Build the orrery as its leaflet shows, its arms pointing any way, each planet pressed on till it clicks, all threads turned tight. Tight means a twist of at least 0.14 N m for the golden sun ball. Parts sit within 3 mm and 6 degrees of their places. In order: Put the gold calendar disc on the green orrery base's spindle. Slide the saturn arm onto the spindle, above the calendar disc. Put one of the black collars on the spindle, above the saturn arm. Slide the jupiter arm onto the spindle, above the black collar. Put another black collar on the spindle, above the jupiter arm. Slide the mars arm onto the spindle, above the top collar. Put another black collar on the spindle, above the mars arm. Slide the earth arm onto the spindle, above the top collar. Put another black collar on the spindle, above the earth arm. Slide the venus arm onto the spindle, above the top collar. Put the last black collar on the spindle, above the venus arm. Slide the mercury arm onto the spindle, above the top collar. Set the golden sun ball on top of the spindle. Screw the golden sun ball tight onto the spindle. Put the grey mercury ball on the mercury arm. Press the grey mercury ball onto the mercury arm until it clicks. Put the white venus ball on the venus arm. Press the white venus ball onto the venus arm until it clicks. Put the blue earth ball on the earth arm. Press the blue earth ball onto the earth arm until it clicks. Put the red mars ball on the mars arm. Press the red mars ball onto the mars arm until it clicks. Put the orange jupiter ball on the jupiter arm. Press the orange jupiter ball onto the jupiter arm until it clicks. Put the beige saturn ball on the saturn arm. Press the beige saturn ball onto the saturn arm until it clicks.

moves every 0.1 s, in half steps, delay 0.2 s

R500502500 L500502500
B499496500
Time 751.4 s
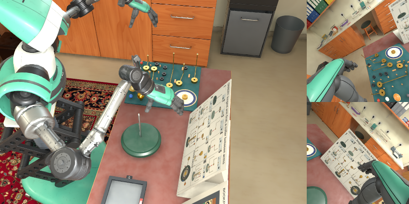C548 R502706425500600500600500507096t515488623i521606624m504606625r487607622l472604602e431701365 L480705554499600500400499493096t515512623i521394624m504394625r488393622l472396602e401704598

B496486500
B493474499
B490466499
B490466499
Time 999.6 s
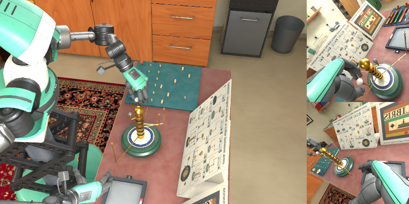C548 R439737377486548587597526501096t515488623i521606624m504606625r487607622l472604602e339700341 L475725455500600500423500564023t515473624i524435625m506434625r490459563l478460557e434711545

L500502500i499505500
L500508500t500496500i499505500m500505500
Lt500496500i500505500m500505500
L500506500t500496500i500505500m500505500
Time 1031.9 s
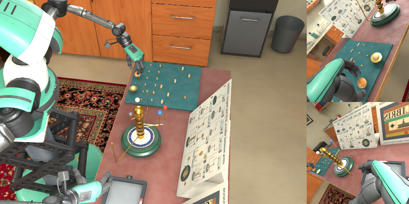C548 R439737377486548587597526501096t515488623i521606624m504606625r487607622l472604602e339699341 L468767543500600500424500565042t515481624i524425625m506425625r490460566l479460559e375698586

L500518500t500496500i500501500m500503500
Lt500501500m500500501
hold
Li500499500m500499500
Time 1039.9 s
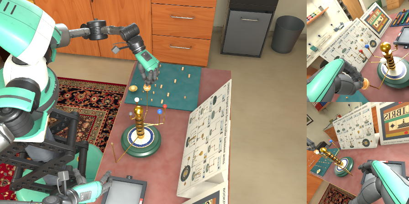C548 R439737377486548587597526501096t515488623i521606624m504606625r487607622l472604602e339699341 L486725477498599490424505564000t515458624i523449625m506450625r490459564l478460558e423715559

L501524496i499506497l500500498
Lt502486495i499507498r500500497l500500498
L501524498l500500498
Lt501487495r500499497l500499498
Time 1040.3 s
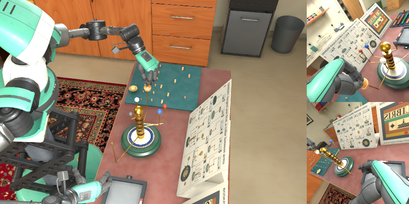C548 R438737377486548587597526501096t515488623i521606624m504606625r487607622l472604602e339699341 L485724477498599489424506564000t516457624i524450625m506451624r490460561l479460555e423715559

Ll500499498
L501522498r500499498l500499498
L502512501
L501502496504500501500r499499498l500499499
L497494487510500498500
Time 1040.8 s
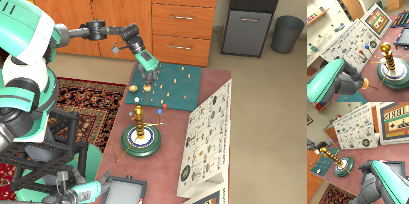C548 R438737377486548587597526501096t515488623i521606624m504606625r487607622l472604602e339699341 L485724477498599489423506564000t516457624i524451625m506451624r490459558l478459552e423715559

L494486482514500496500
L492482478515500497500t501490496i498504498m500504498r500499499
L495480491513500497500t500494498i499503499m500502499
L497478516t501492497i499504498m500503499r500499500
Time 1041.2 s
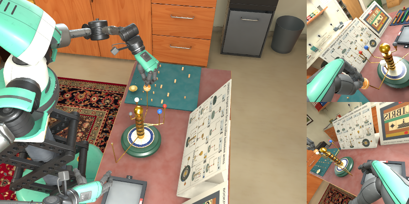C548 R439737377486548587597526501096t515488623i521606624m504606625r487607622l472604602e339699341 L485722474499600496424502564000t515457624i524450625m506451624r490458556l478458551e428712555

L498482524t501491497i499505498m499504498
L500490516t501489496i498505498m499505498
L501498506500498500500t501488495i498506497m499506497
L500502500t501487495
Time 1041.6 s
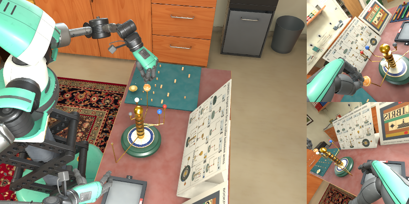C548 R439737377486548587597526501096t515488623i521606624m504606625r487607622l472604602e339699341 L484718477500600500424500565000t515457624i524450625m506451625r490457556l478458551e428710556

hold
Lt500496498i499502499m500502499r500499498l500499498
Lt500498499i499499501l500500499
Lt499510502i501487503m499506493r500500499l500500499
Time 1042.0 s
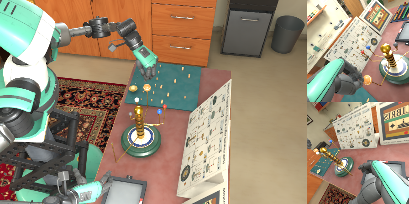C548 R439737377486548587597526501096t515488623i521606624m504606625r487607622l472604602e339699341 L484718477500600500423500564000t515456624i524450625m506451625r490457556l478458551e428710556

Lt499528504i499469504m499512475r500502502l501501501
Lt497543502i494454500m500508459r500502504l501502503
Lt499543498i493461497m501500462r500502506l501502506
Lt501531495i495475495m501496478r500502509
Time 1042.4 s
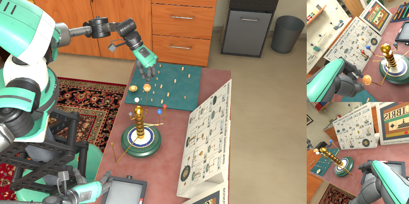C548 R439737377486548587597526501096t515488623i521606624m504606625r487607622l472604602e339699341 L484718477500600500423500564025t514481628i524420629m505463600r490458557l478459551e428710556

Lt502516496i495489496r500501507l500501503
Lm500499496l500500502
Lm500498497r500500502l500500502
L499498507t500491501i499503500m500498497l501501503
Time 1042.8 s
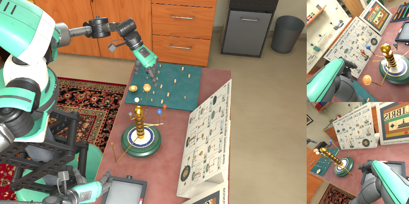C548 R439737377486548587597526501096t515488623i521606624m504606625r487607622l472604602e339699341 L484718477500600500423500564068t515511623i516398625m506458577r490460565l478460556e428710556

L499488523500502500500t500485501i500508500
L496490543500504500500t500485499i500510500
L484514567500506500500t500487492e455500551
L473542579500506500500t501487484i500508491
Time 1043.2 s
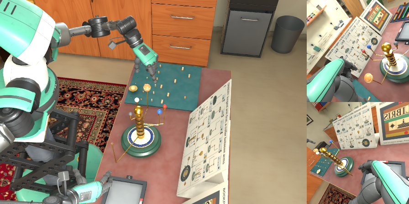C548 R439737377486548587597526501096t515488623i521606624m504606625r487607622l472604602e339699341 L484716482500600500424500565051t515498624i515407626m506456574r490460566l479461559e425709559

L465558577499506502500t500490485i500511484
L458566566t501490489i501510483
L454572558500504500500t500489496i501509490
L453576554500504500500i501510496
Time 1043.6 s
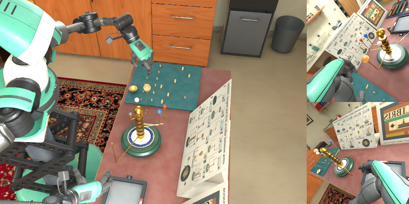C548 R439737377486548587597526501096t515488623i521606624m504606625r487607622l472604602e339699341 L477726497500600500426500568030t516484608i516421611m506456574r490460566l479461559e409712573

L451578553500504500500t500498499i500500501r500500499
L451578550t500504500i500501500
L451578547500504503500t500501500i500503500
L452580543
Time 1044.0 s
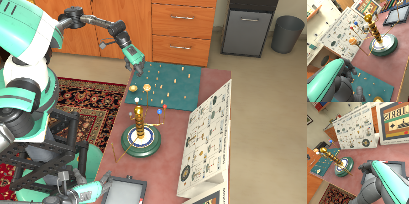C548 R439737377486548587597526501096t515488623i521606624m504606625r487607622l472604602e339700341 L466742509501600500428501570022t516478606i516425609m506456574r490460566l479461559e388708582

L456580541500502500500t501497500
L468576533500502500500i500503499
L489564520i500500499
L506546508t500499499i500502499
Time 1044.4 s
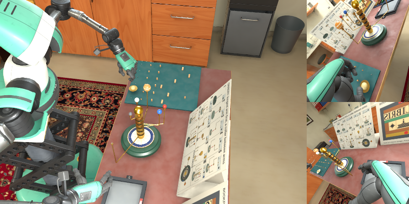C548 R439737377486548587597526501096t515488623i521606624m504606625r487607622l472604602e339699341 L457759517500600500430500571018t517477607i517431608m506456574r490460566l479461559e375698586

L507524501t500499500i500499500
hold
hold
L516516500
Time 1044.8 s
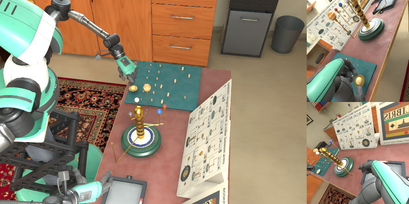C548 R439737377486548587597526501096t515488623i521606624m504606625r487607622l472604602e339699341 L458765518500600500430500571017t517475606i517431607m506456574r490460566l479461559e376700585

L533530498
L535540498
L530542499501500498500t500499500i500502500
L517538498t500498499
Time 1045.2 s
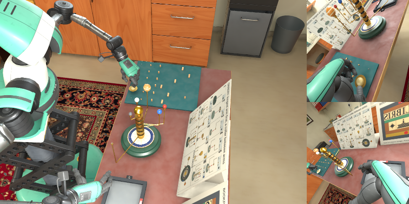C548 R439737377486548587597526501096t515488623i521606624m504606625r487607622l472604602e339699341 L463770518499600500430500571017t517475607i517431607m506456574r490460566l479461559e380707584

L506530499t500499500
L502518501t500498499i500502499
Lt500500501i500501500
Li500500501
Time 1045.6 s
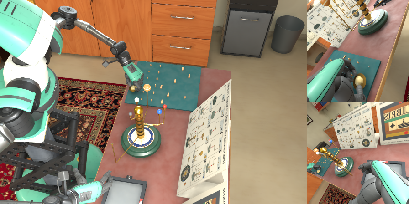C548 R439737377486548587597526501096t515488623i521606624m504606625r487607622l472604602e339699341 L465775518500600500430500571014t517474606i517433607m506456574r490460566l479461559e382712583

hold
Li500499501
Lt500497500i500503501
L499502502t500495500i500504501
hold
